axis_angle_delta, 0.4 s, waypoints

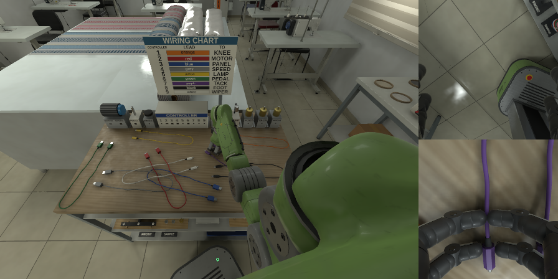R 522 -343 -1, 0 0 -100, -29 96 0, 0, tips 18 -9 132, 18 7 132, -18 14 131, -18 -14 131. L 299 500 26, 0 0 -100, 38 -93 0, 126, tips 18 74 147, 18 -74 147, -18 -74 147, -18 74 147. Base. Head -30 50. Camera 99 -38 700, 56 -32 -76, -50 -87 0

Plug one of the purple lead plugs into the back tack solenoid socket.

right position: 0.0 0.0 -0.2; rotation: 0.92 0.37 0.14 0.1; gripper: 0.0; thumb: 0.0 1.8 -1.4; index: 0.0 -2.7 -2.2; middle: 0.0 -2.6 -1.9; ring: 0.0 2.6 -1.9
left position: 0.0 0.0 0.0
base: 0.0 0.0 0.0
